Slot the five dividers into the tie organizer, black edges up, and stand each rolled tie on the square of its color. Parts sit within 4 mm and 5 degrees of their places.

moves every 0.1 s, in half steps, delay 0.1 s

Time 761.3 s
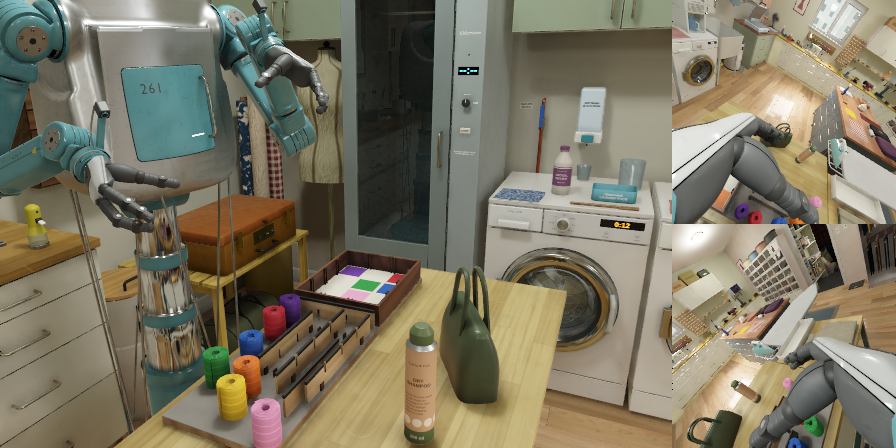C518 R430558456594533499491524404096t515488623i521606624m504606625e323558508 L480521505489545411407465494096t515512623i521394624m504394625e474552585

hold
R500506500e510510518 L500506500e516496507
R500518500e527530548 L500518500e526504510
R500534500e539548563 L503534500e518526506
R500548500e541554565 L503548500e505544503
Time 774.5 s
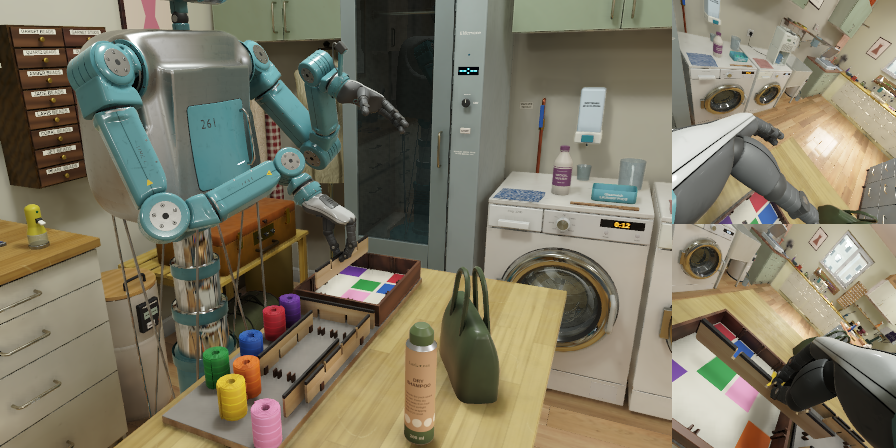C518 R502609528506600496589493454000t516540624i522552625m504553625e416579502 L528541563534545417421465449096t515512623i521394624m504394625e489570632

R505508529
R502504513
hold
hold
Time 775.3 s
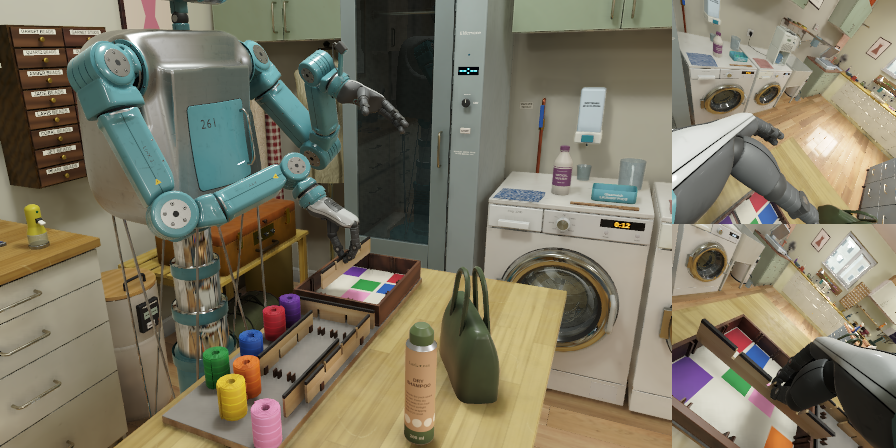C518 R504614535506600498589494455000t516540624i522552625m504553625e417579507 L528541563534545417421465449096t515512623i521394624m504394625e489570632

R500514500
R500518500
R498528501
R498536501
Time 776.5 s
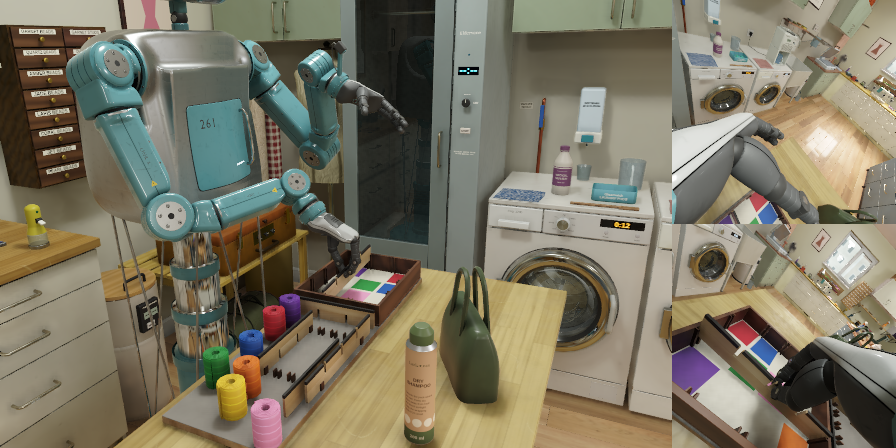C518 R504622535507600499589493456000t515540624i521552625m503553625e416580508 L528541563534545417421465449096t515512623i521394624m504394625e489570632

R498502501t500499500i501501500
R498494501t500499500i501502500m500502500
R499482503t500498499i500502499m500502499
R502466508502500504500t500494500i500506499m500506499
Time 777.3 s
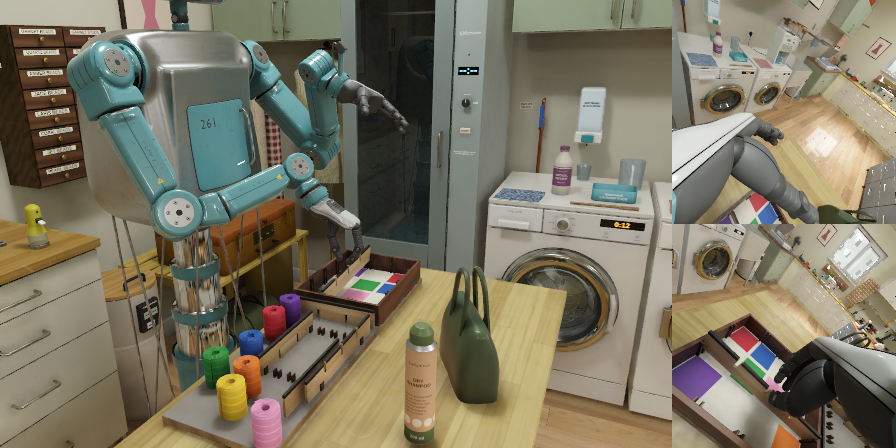C518 R504614540499600502590502455014t515533624i521562625m504561625e423578511 L528541563534545417421465449096t515512623i521394624m504394625e489570632

R504504522503500510500e527486505
R501514511e514490493
R499526503e510492484
R500532500e504498489
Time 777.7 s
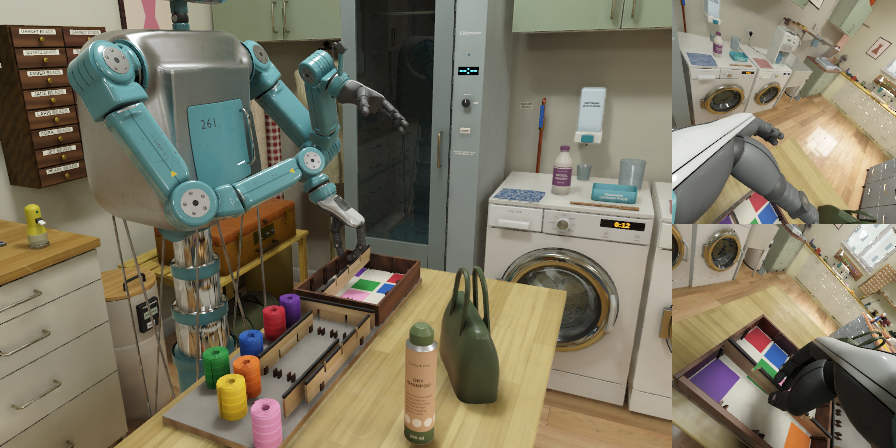C518 R505616544492600504589508455013t515533624i522562625m504561625e426575511 L528541563534545417421465449096t515512623i521394624m504394625e489570632

R498538501501500502500i500502501e497504499
R497544499i500504502m500501501
R495544498i500505503
R493534499i500506503m500503502
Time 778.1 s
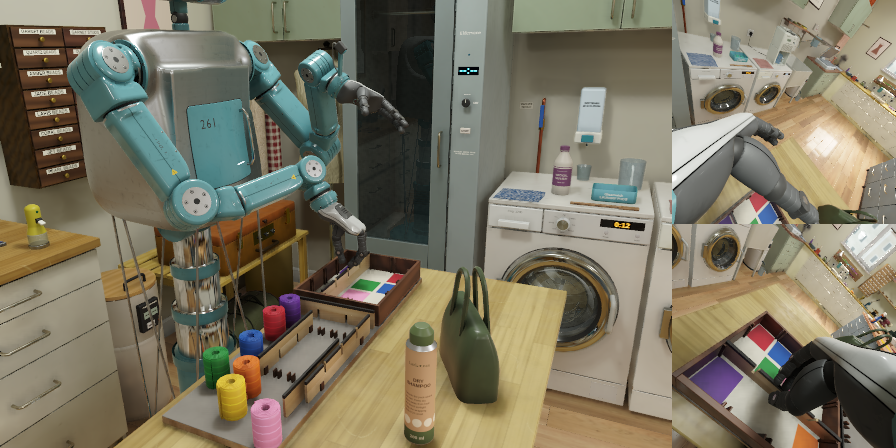C518 R505621544494600504589508455010t515533624i521557624m504559624e427575510 L528541563534545417421465449096t515512623i521394624m504394625e489570632

Ri500508504m500504503
Ri500510504m500505503
Ri500511503
Ri501512503m499506503
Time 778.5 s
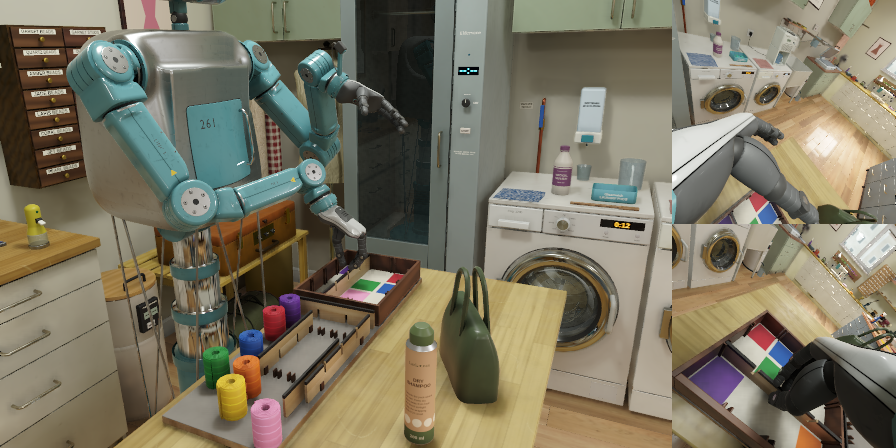C518 R506621544495600504589507455009t515533625i520556624m504559624e427575510 L528541563534544417421465449096t515512623i521394624m504394625e489570632

Ri501513503
R493526499i501514503m499506503
R493510499i501515503m500507503
R492494497i501515503
R496484496i501512503
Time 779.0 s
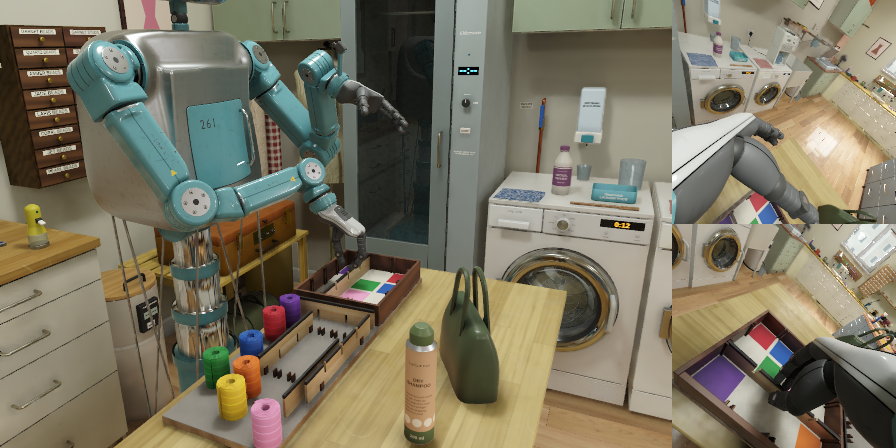C518 R505621544493600504589508455018t515533625i521568627m504563626e426576510 L528541563534545417421465449096t515512623i521394624m504394625e489570632

R499474494i500497500
R499464476i500491498m500497499
R499460449499500498500m500496498
R498464420497500495500i500495498m500496498
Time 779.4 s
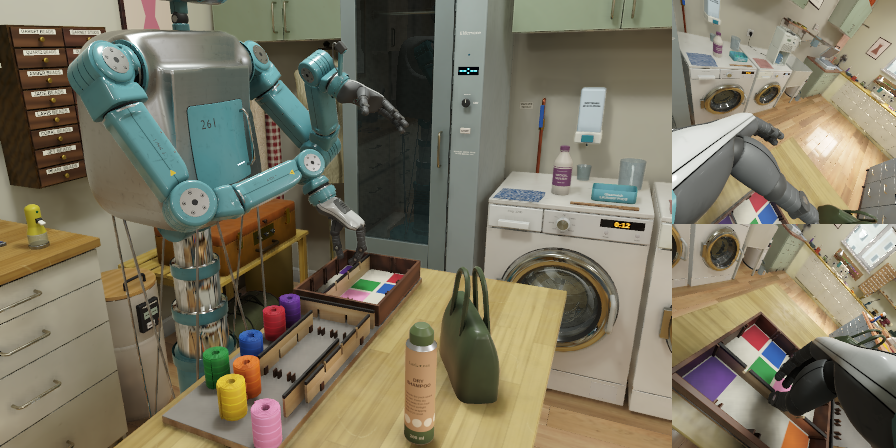C518 R504614539493600504589508455015t515533624i521563626m504563626e426575506 L528541563534544417421465449096t515512623i521394624m504394625e489570632

R497474399496500493500e475492427
R497484390496500493500i500499500e471488423
R498492387497500495500
R497500386497500495500
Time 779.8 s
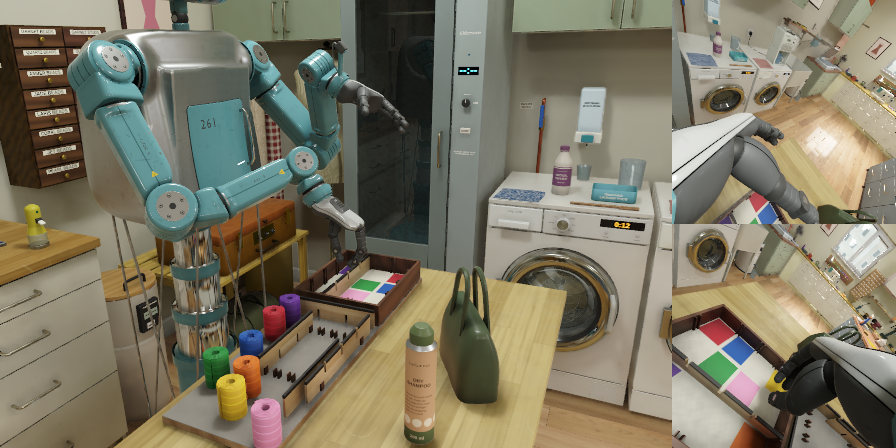C518 R504610519498600501589503455013t515533624i521561625m504562625e422574494 L528541563534544417421465449096t515512623i521394624m504394625e489570632

R497504386496500493500t500499500
R497510386495500494500
R495514386495500494500
R496522388496500493500e462480450
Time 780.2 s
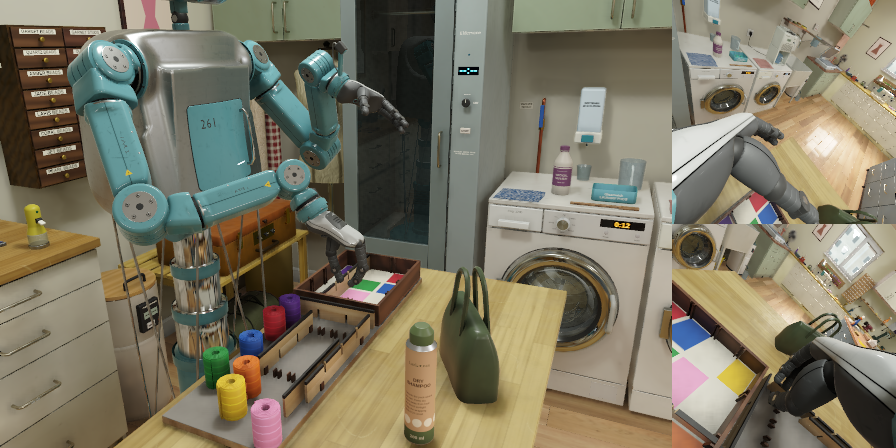C518 R504611495502600499589498455014t515532624i521561625m504562625e413571481 L528541563534545417421465449096t515512623i521394624m504394625e489570632

R496526393496500493500e467478456
R498528405496502493500
R498528425
R498524452499500498500
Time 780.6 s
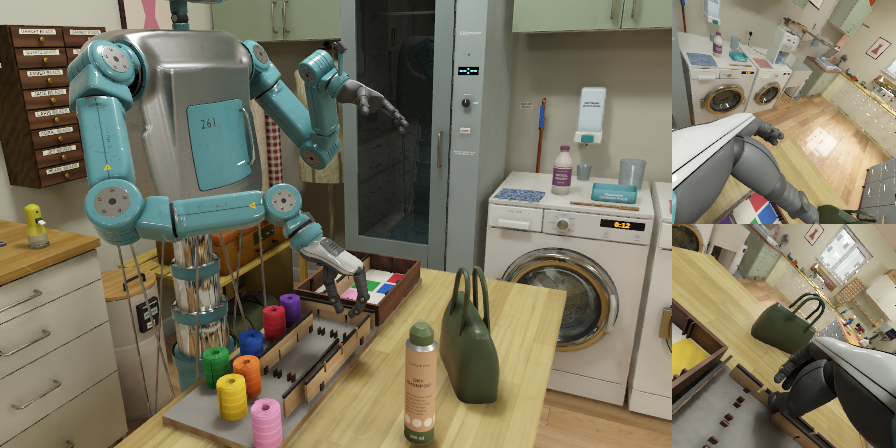C518 R503616473507600496589492455014t515532624i521561625m504562625e406567472 L528541563534545417421465449096t515512623i521394624m504394625e489570632

R498514470499500498500
R500506487
hold
hold
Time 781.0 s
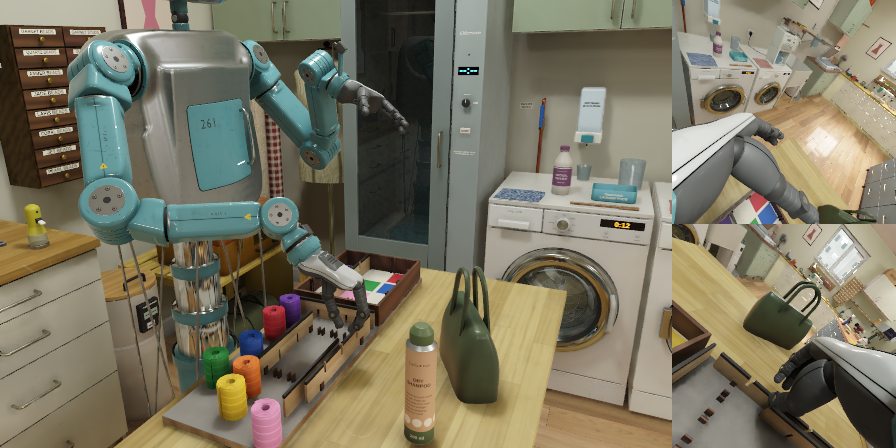C518 R503619467508600496589491455014t515532624i521561625m504562625e405566471 L528541563534545417421465449096t515512623i521394624m504394625e489570632

hold
hold
hold
R501502502
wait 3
R498514501
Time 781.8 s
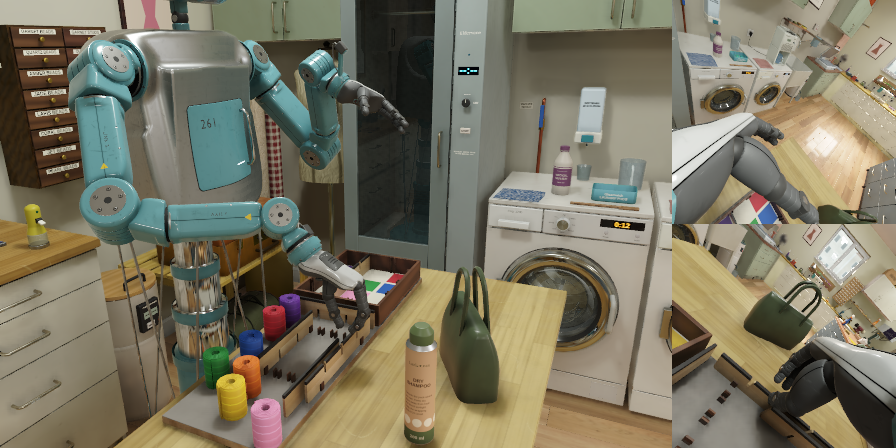C518 R503619468508600496589491455014t515532624i521561625m504562625e405566471 L528541563534545417421465449096t515512623i521394624m504394625e489570632

R497530499
R497532499
R500524500
R500518500
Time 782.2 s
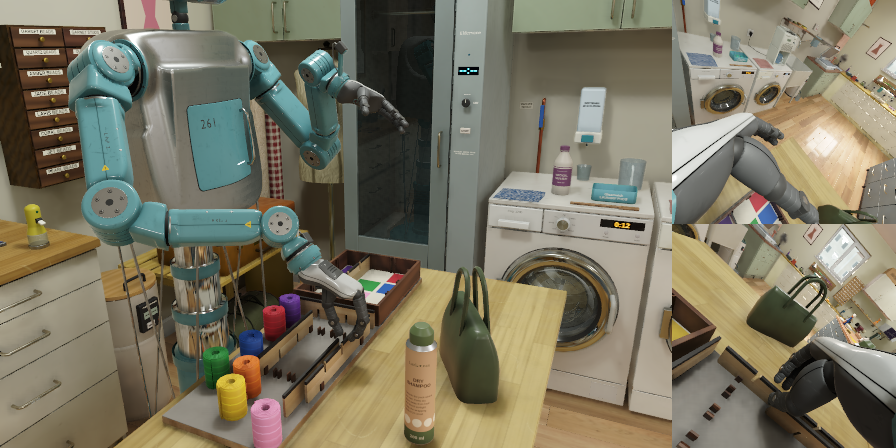C518 R503624468508600496589491455014t515532624i521561625m504562625e405568473 L528541563534545417421465449096t515512623i521394624m504394625e489570632

R500512500
hold
hold
hold
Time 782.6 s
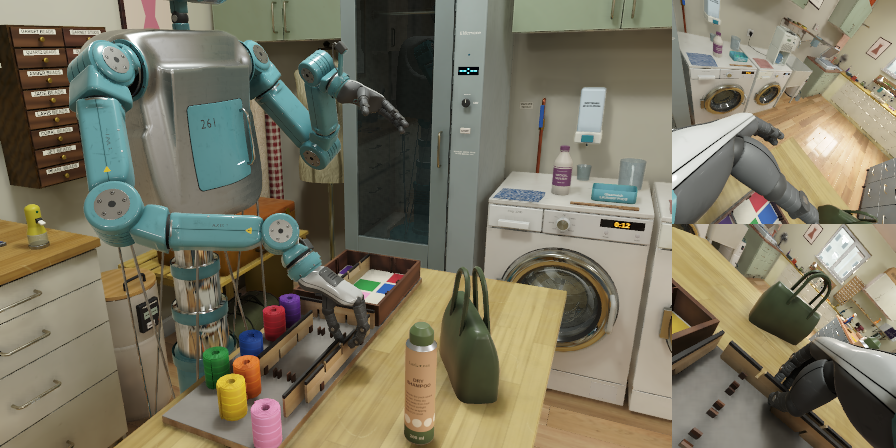C518 R503626468508600496589491455014t515532624i521561625m504562625e405568473 L528541563534545417421465449096t515512623i521394624m504394625e489570632

Rt500505500i500495500m500495500
hold
Rt500505500i500495500m500495500
Rt500505500i500494500m500495500
Rt500505500i500494500m500495500
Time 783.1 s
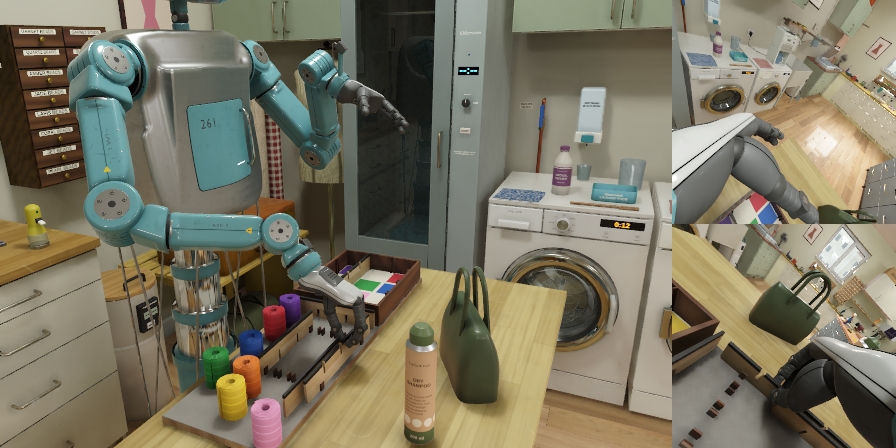C518 R503626468508600496589491455004t515537625i521556626m504556625e405568473 L528541563534545417421465449096t515512623i521394624m504394625e489570632

Rt500505500m500495500
Rt501507497i499495497m500498498
Rt502520491i498487494m500494496
Rt504532483i498480489m501490493
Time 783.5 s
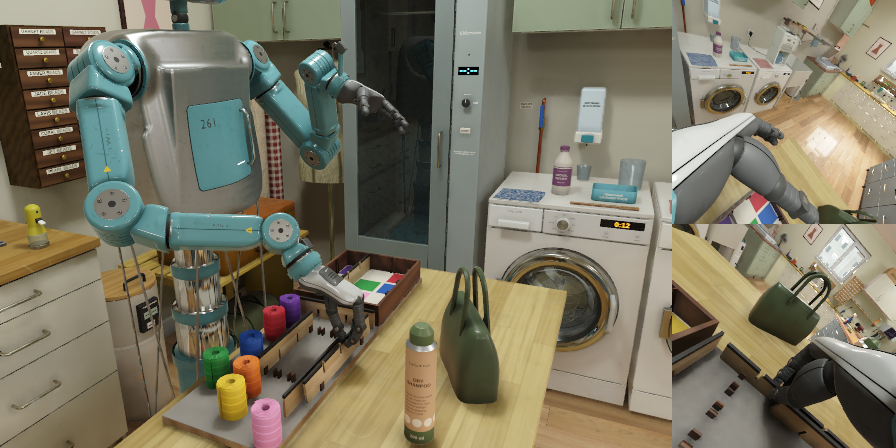C518 R503626468508600496589491455000t515539624i521554626m504554625e405568473 L528541563534545417421465449096t515512623i521394624m504394625e489570632

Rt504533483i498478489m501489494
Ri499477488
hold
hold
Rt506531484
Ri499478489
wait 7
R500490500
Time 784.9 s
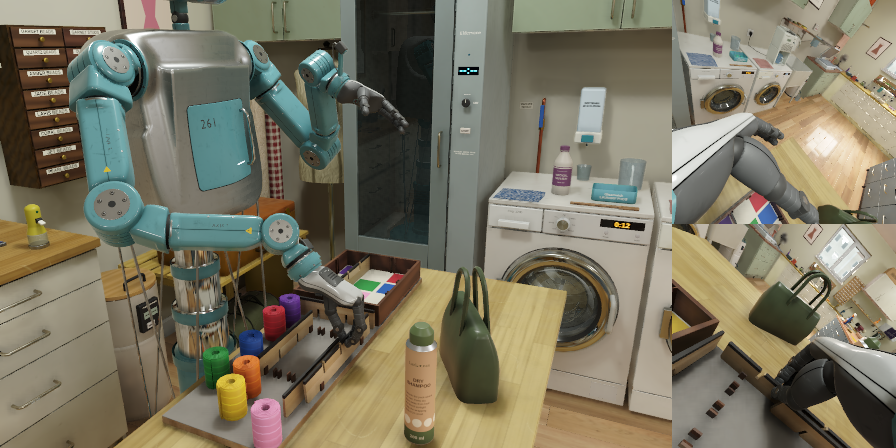C518 R503626467508600496589491455000t515541624i521553625m504554625e405568473 L528541563534545417421465449096t515512623i521394624m504394625e489570632

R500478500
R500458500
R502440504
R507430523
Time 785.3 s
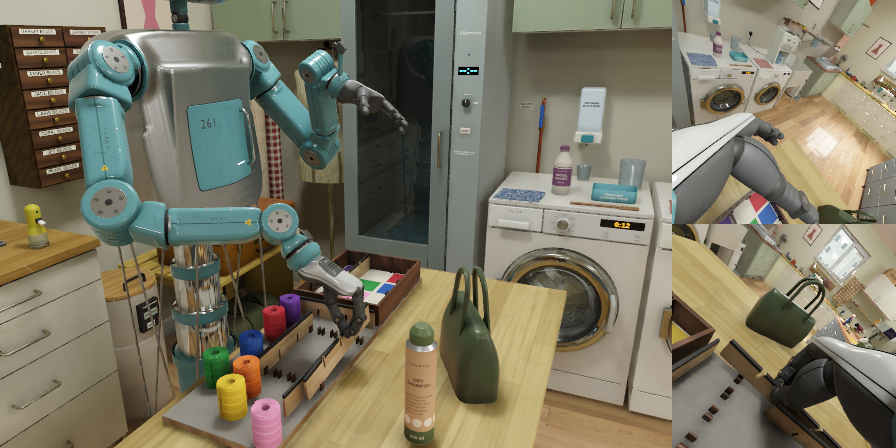C518 R503618468508600496589491455000t517540624i520553625m504554625e405566471 L528541563534545417421465449096t515512623i521394624m504394625e489570632

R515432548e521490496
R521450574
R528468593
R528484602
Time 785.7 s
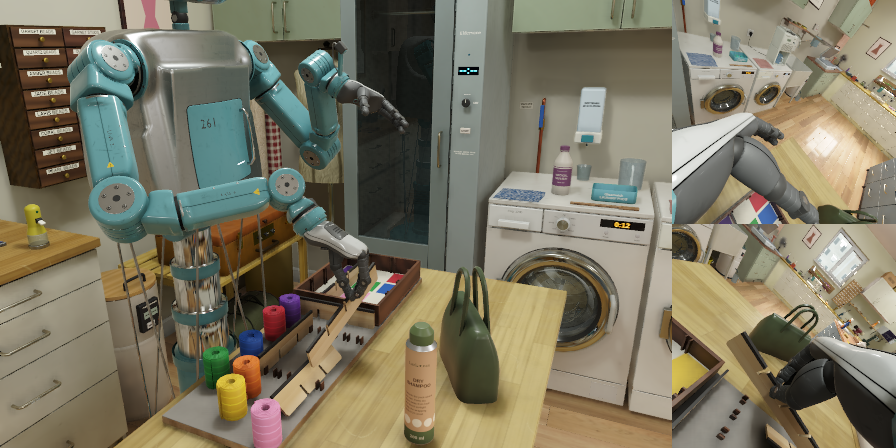C518 R506608479508600496589491455000t518540624i520553625m504553624e409565472 L528541563534545417421465449096t515512623i521394624m504394625e489570632

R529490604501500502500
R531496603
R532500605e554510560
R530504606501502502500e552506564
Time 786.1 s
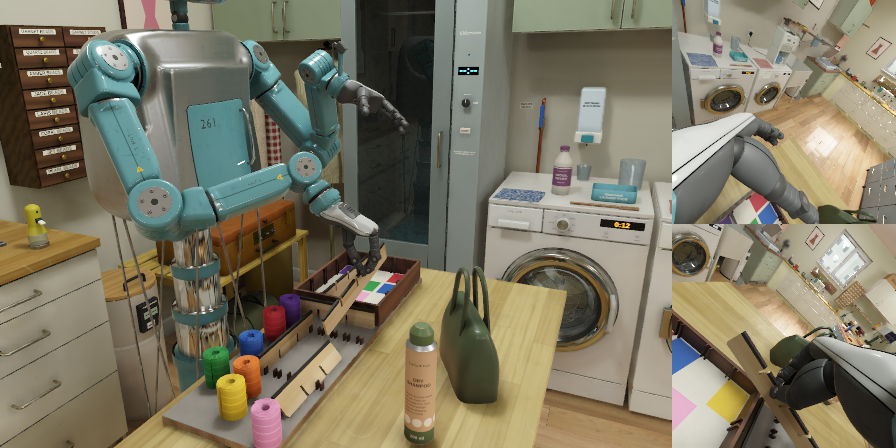C518 R513606502507600497589492455000t518540624i520553625m504553624e419569484 L528541563534545417421465449096t515512623i521394624m504394625e489570632

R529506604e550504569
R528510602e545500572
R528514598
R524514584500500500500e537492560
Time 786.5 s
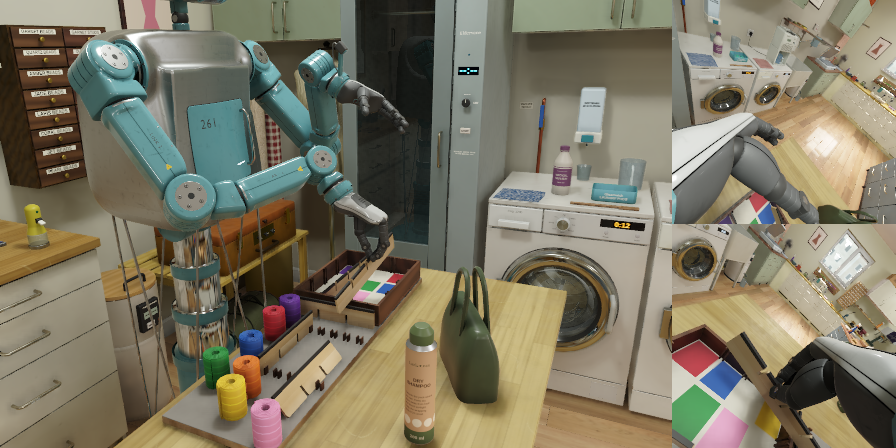C518 R519608524506600497588493454000t518540624i520553625m504553624e430570498 L528541563534545417421465449096t515512623i521394624m504394625e489570632

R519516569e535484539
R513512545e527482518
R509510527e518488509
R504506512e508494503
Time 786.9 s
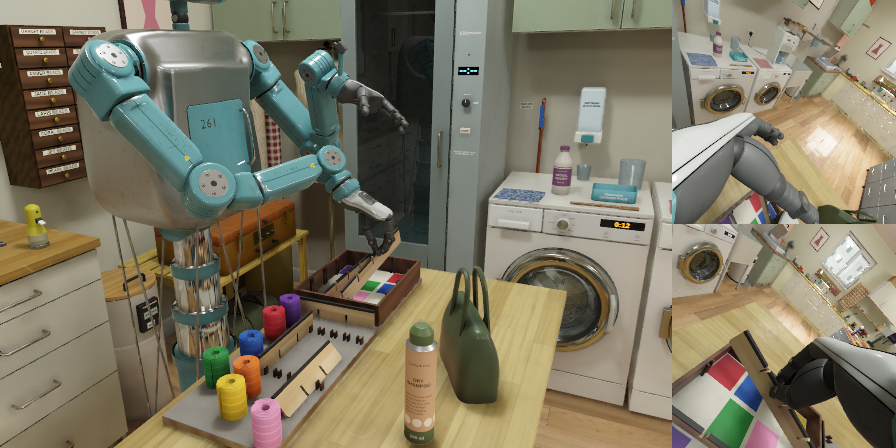C518 R523611536506600496588493454000t518540624i520553625m504552624e437567507 L528541563534545417421465449096t515512623i521394624m504394625e489570632

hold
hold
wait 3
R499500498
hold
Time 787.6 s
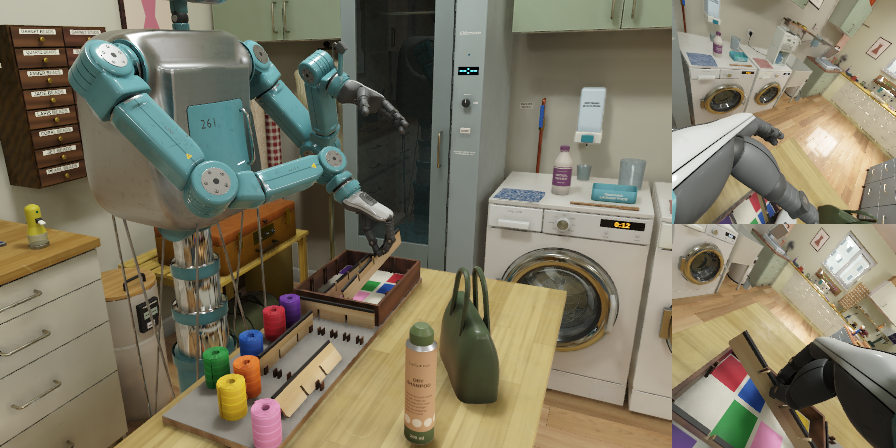C518 R523611537506600497588493454000t518540624i520553625m504552624e438567508 L528541563534545417421465449096t515512623i521394624m504394625e489570632

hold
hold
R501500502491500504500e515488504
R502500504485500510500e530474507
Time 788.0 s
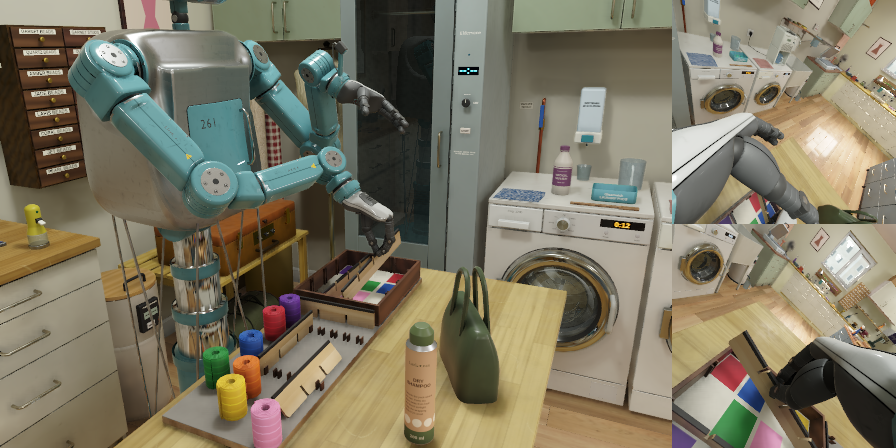C518 R523611537506600496588493454000t518540624i520553625m504552624e438567507 L528541563534545417421465449096t515512623i521394624m504394625e489570632

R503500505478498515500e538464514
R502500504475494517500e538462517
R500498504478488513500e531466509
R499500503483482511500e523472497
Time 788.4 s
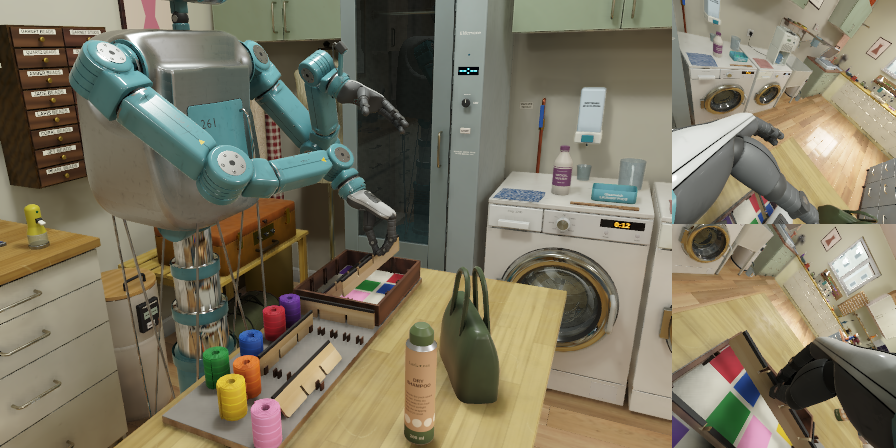C518 R523611537496598480590495458000t518540624i520553625m504552624e445560510 L528541563534545417421465449096t515512623i521394624m504394625e489570632

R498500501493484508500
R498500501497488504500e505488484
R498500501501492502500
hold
